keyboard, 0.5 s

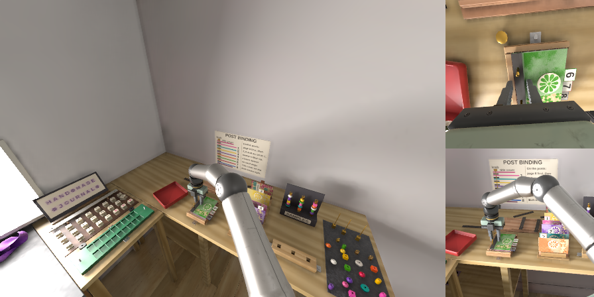R -143 690 649, 0 100 0, 88 0 -47, 29. Base. Camera 736, 0 46 89, 100 0 0

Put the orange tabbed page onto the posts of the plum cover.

> d29 r48 s28 i2 q10 l1
